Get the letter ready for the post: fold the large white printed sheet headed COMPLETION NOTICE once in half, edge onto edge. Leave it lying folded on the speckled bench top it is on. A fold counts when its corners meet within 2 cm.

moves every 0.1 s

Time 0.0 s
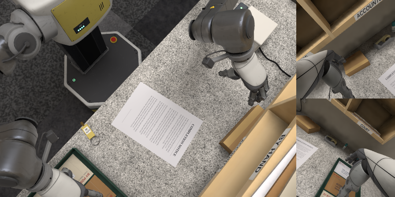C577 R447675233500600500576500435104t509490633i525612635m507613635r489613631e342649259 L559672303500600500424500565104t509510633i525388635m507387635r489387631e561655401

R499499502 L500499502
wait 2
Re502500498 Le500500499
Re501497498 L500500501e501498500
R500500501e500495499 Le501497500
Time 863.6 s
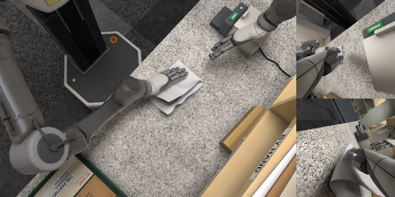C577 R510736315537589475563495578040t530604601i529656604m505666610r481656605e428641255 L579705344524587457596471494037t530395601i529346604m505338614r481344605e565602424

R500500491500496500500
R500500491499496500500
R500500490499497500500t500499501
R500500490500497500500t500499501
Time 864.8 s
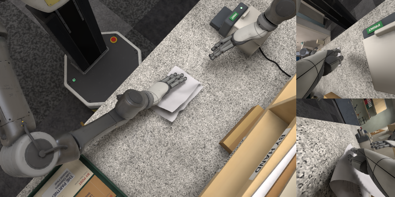C577 R511737308540590479555495584041t530603601i529655604m505666610r481656605e423642253 L579705344524587457596471494037t530395601i529346604m505338614r481344605e565602424

Rt500499502i500499500
Rt501504496
Rt501503497
Rt501502498
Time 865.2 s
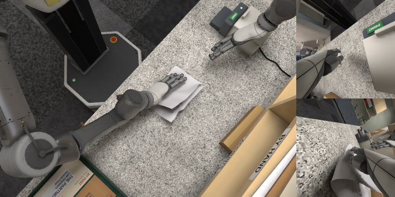C577 R511737308539590479555495584038t531607598i529655604m505666610r481656605e423642253 L579705344524587457596471494037t530395601i529346604m505338614r481344605e565602424

Rt500499502i500500501
Rt499498503
Rt499497503
Rt499498503
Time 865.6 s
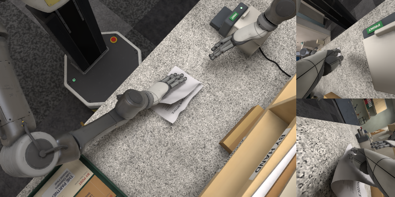C577 R511737308539590479555495584038t531606600i529655605m505666610r481656605e423642253 L579705344524587457596471494037t530395601i529346604m505338614r481344605e565602424

R499499500
hold
hold
hold
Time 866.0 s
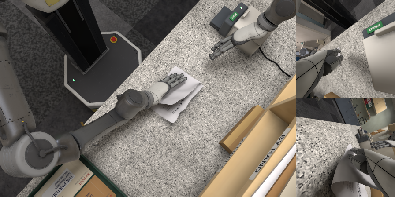C577 R511737308539590479555495584039t531605601i529655605m505666610r481656605e423641253 L579705344524587457596471494037t530395601i529346604m505338614r481344605e565602424

Rt499498502
hold
hold
R499499500t500499502 L498500501500497500500
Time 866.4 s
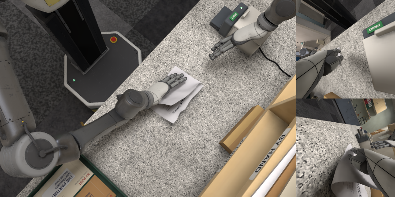C577 R511737308539590479555495584040t530605601i529655605m505666610r481656605e423641253 L579705344524587457596471494037t530395601i529346604m505338614r481344605e565602424

R499498500 L498501502500494500500
L498501503500493501500
R499498501 L498501503500493501500
R499497501 L498501503500493501500
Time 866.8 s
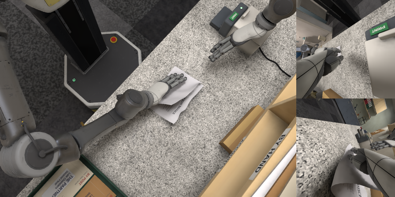C577 R511736308539590479555495584040t530604602i529655605m505666610r481656605e423641253 L579706344527588460596472503037t530395601i529346604m505338614r481344606e565602426

R499497500 L498502503500493500500
R499497500 L498501502500493500500
R499497500t500500499 L498501502500493501500
R499497500t500501499 L498501502500494501500
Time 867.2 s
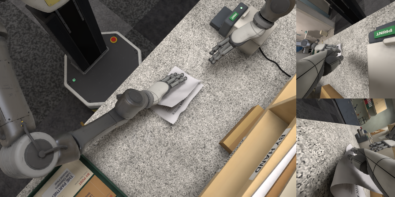C577 R511735308539589479555496584040t530604602i529655605m505666610r481656605e424640252 L579707345530588463595473513037t530395601i529346604m505338614r481344605e565602428

R499497501 L498502503499494500500
R499496501 L498501502499493500500
R499496501 L498501502500493501500
R499497500 L498501503500493501500
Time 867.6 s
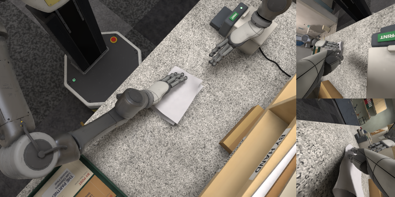C577 R511734308539589479555496584040t530605601i529655605m505666610r481656605e424639252 L578709346532588466594474522037t530395601i529346604m505338614r481344605e565602429

R499497500 L498501503500493500500
R499496500 L498501503500493500500
R499496500 L498501502500493501500
R499497500 L498502502500493501500
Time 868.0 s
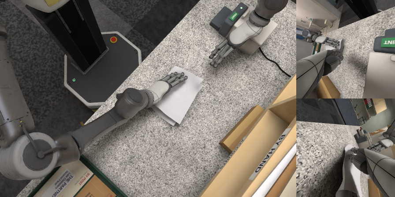C577 R511733308539589479555496584040t530605601i529655605m505666610r481656605e424638252 L578709348535589469591475532037t530395601i529346604m505338614r481344605e565602431

R499497500 L497502502500494501500
R499496500 L498501502500494500500
R498496501 L498501503500493500500
R498496501 L498501502500493501500
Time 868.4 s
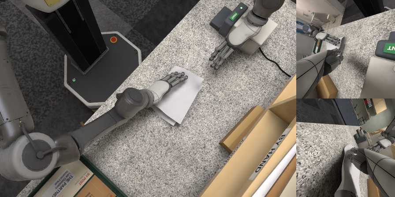C577 R511732308539589479555496584040t530605601i529655605m505666610r481656605e424637252 L578711349537589473588475541037t530395601i529346604m505338614r481344606e565602432

R499496500 L498501502500493501500
R499496500 L498501502500493501500
R499496500 L498501502500493500500
R499495500 L498501503500493500500
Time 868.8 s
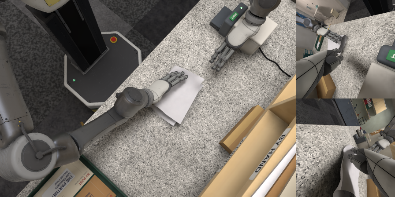C577 R511730308539589479555496584040t530605601i529655605m505666610r481656605e425635251 L578712349538589477584477550037t530395601i529346604m505338614r481344606e565602433

R499494500 L498501503500493500500
R499494500 L498501502500493501500
R499494500 L498501502500494501500
R498494500 L498502502499494501500
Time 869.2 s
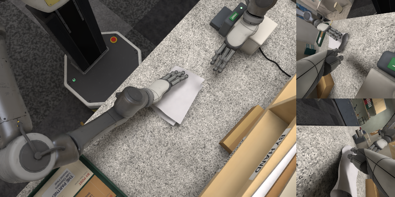C577 R511728308539589479555496584040t530605601i529655605m505666610r481656605e425633251 L578713350540590481578477558037t530395601i529346604m505338614r481344605e565602433

R498493501 L498502502499493500500
R497491501 L498501502500493500500
R497490500 L498501502500493501500
R496490500 L498501502500493501500
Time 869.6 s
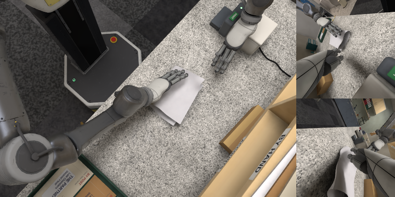C577 R510725308540589479555496584040t530605601i529655605m505666610r481656605e425630250 L577714351540590485572479566037t530395601i529346604m505338614r481344605e565602434

R495490500 L498501503500493500500
R495488499 L498501503500494500500
R494487500e501486498 L498501502500494501500
R494487500 L498501502500493501500
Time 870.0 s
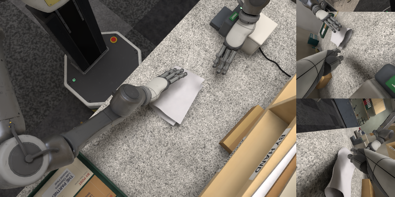C577 R508721307540589479555495584040t530605601i529655605m505666610r481656605e424625249 L577715353541591489566479573037t530395601i529346604m505338614r481344606e565602435

R495488500 L498501502500493500500
R496493500 L499501501500496500500
hold
R499499500 L499499500
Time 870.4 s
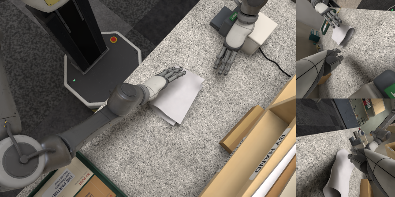C577 R507718307539589479555496584040t530605601i529655605m505666610r481656605e424622248 L577716353541591492561480577037t530395601i529346604m505338614r481344605e565602434

hold
hold
hold
hold
R487486495500508500500
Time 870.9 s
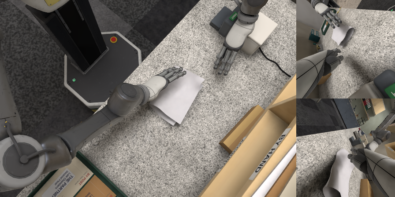C577 R507717307539590479556496583040t530605601i529655605m505666610r481656605e424622248 L577716353541591492561480576037t530395601i529346604m505338614r481344605e565602434

R475473490500516500500
R472470489500519500500
R477475491500519500500
R487483494501519500500
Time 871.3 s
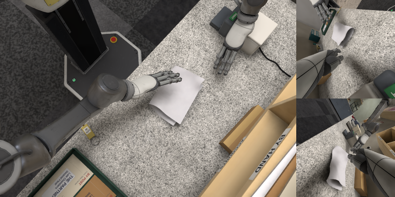C577 R497706302532590469576495565040t530605601i529655605m505666610r481656605e417612246 L577715353541591492561479576037t530395601i529346604m505338614r481344605e565602434

R495491497503519501500
R500496500505518501500e508504502
R501497501506518500500e507506502
R501497501506518500500
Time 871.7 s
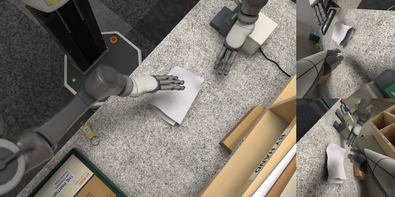C577 R496704302522592469591492541040t530605601i529655605m505666610r481656605e418612246 L577716353541591492561480576037t530395601i529346604m505338614r481344605e565602434

R501497501506518501500
R503497502507517500500
R504497502507517500500e509507503
R506498502506518500500
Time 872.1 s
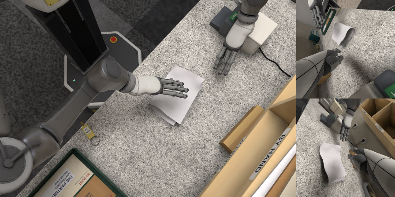C577 R497704302515595474598490519040t530605601i529655605m505666610r481656605e420616247 L577715353541591492561479576037t530395601i529346604m505338614r481344605e565602434

R507498503506518501500
R509497504507518500500
R510498505507518500500
R513498505506517500500e520506508
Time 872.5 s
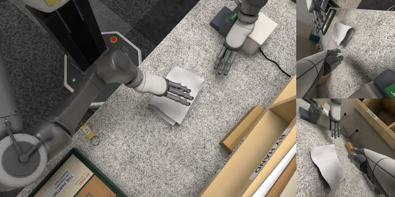C577 R502703304507598482599491488040t530605601i529655605m505666610r481656605e426620249 L577715353541591492561479576037t530395601i529346604m505338614r481344605e565602434

R515498506506517500500
R519498508506518500500
R521499509507518501500
R524498510507518500500
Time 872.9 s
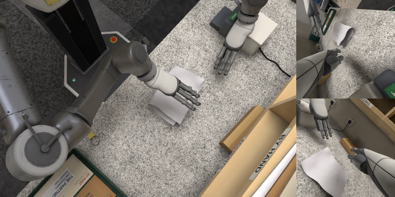C577 R510703308502600491592495461040t530605601i529655605m505666610r481656605e435623253 L577716353541591492561479576037t530395601i529346604m505338614r481344605e565602434

R526498512506518500500e530506517
R530499513506517500500
R531498514506516500500
R520499509504510500500
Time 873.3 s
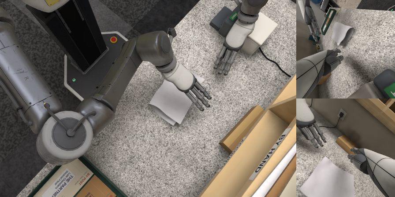C577 R523703314499600500580500440040t530605601i529655605m505666610r481656605e448627261 L577716353541591492561480576037t530395601i529346604m505338614r481344605e565602434

hold
hold
hold
R498499500
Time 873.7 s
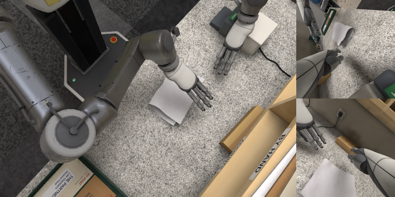C577 R523703314500600500579500439040t530605601i529655605m505666610r481656605e449628262 L577715353541591492561479576037t530395601i529346604m505338614r481344605e565601434

hold
Rt497488512i499498501m500499501
Rt489449533i498495504m500497501r501498501
Rt482406532i497491506m501486504r504497501
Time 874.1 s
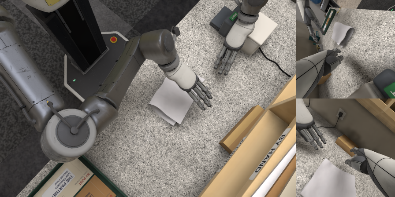C577 R524703314500600500580500439067t523573626i527651608m505662612r482655606e449628262 L577716353541591492561480576037t530395601i529346604m505338614r481344605e565602434

Rt480380503i497493504m502481502r506492502
Rt487410485i498494503m501484499r506492500
Rt494449479i499497501
Rr502496500
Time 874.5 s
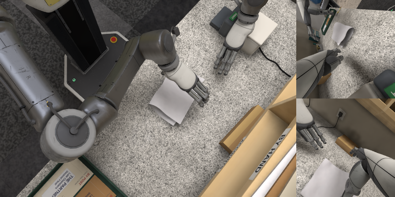C577 R523703314500600500580500439104t506463618i525643612m506643613r489644608e449628262 L577716353541591492561480576037t530395601i529346604m505338614r481344605e565602434

hold
Rt500497495r500498501
hold
Rt500499499i500498502m500498501r500499501
R498511500500501500500t500502501i500494505m500495504r500496504
R497528501t500503502i500494505m500494505r500495505e501518505
R497538501501501501500i500498501m500499500r500495504e500525507
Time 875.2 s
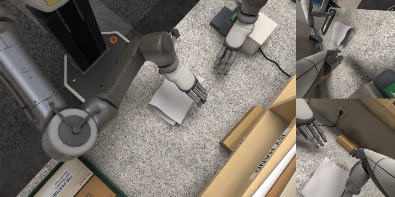C577 R523708314499600500579500439104t506463616i525638617m506638616r489640612e449631263 L577715353541591492561480576037t530395601i529346604m505338614r481344605e565602434

R497536501t500501500i500500501m501500500r500499500e499524507
R497531501501500500500t500501500i500500501r500499501e499520506
R498526501t499504503i500497502m500498502
R498521500t500499500i500499500m500498502
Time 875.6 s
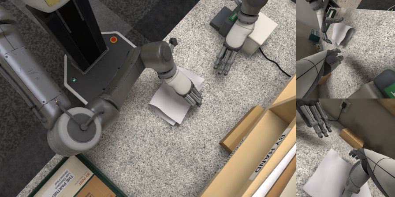C577 R523722315498600501579502439104t506466618i525637618m507638616r489638614e449640266 L577716353541591492561480576037t530395601i529346604m505338614r481344605e565602434

R498518500500500500500
R498517500t500498499
R499515500
R499511500
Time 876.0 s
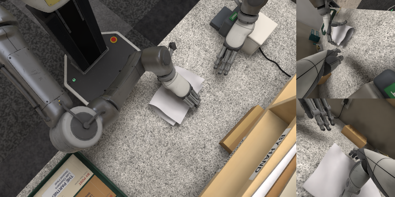C577 R523730315498600501579502439104t506465618i525637617m507637618r489637614e448645268 L577715353541591492561480576037t530395601i529346604m505338614r481344605e565602434

R499507500
R499504500
hold
hold
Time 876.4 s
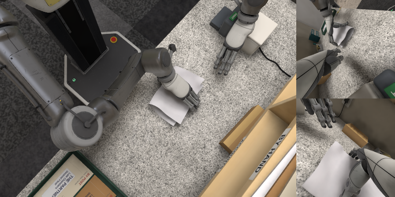C577 R523732315498600501579502439104t506465618i525637617m507637618r489637614e448647268 L577715353541591492561480576037t530395601i529346604m505338614r481344605e565602434

hold
hold
hold
R499498500499500498500t500502501i500498502m500498502r500498502e502498501
R499497500497500496500t500501500i500499500m500499500r500495504
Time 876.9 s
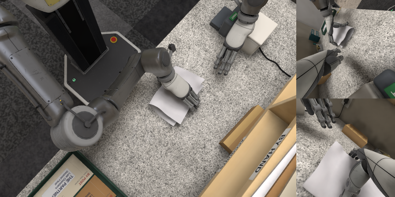C577 R523732315499600501579501439104t506465618i525636618m507636618r489637614e448647268 L577716353541591492561480576037t530395601i529346604m505338614r481344606e565602434

R498497500t499504503i500497502m500498501r500495505
R497498501t500502501i500498503m500498503r500498502
R497497501t500503504i500497503m500496504r500498502
R497497502500500499500t500505505i500496504m500496504r500497502
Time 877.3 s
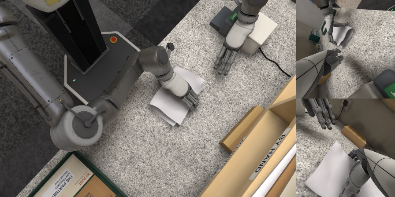C577 R523731315502600499579498439104t506468621i525633621m507633621r489632619e448647269 L577716353541591492561480576037t530395601i529346604m505338614r481344605e565602434

R496497501i500499501m500499500r500495503
R496498501t499504502i500497501m500499500r500496503
R496498501t499507503i500495502m500498500r500497503
R497498501t499508504i500495503
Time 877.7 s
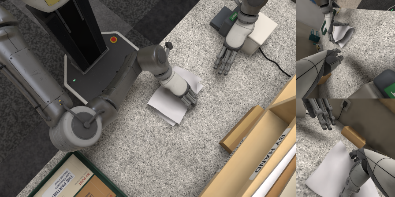C577 R522731315502600498579497439104t507475626i525628624m507630623r489627623e447647268 L577715353541591492561480576037t530395601i529346604m505338614r481344606e565602434

Rt499506503m500498501
R498498500t499504502
Rt498503501i500497501m500499501r499499500
Rt499504501m500498501r499498501
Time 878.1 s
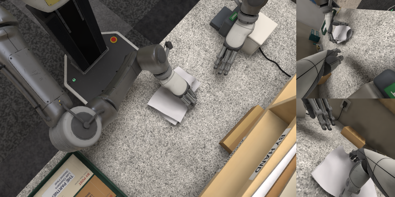C577 R521730315502600498579497439104t507479628i525627625m507629624r489626624e447647268 L577715353541591492561480576037t530395601i529346604m505338614r481344605e565602434

Rt499504501i500497501
Rt499504501i500497502r500499501
Rt499504501m500498501r500499501
Rt499504501i500496502
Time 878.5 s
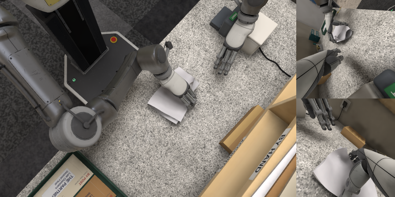C577 R521730315502600498579497439104t508480628i525626625m507627624r488625625e447647268 L577715353541591492561480576037t530395601i529346604m505338614r481344605e565602434

R498500500t499503501i500497502m500499502r500498501
Rt499501500
Rt499499500i500498501
Rt499499500r500499501
